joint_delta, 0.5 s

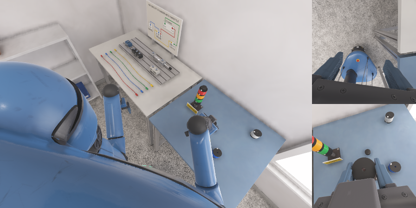R joints -38 4 116 -39 -97 53, 492 -66 221, 60 -31 -73, -47 -88 -1, 49. L joints 38 -2 117 0 -113 -170, 342 422 131, 3 1 -100, 74 -67 1, 94. Torso joints 804. Base. Camera 91 35 866, 47 27 -84, 49 -87 0

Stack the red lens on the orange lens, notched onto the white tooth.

R501485470503536527490 B500500500
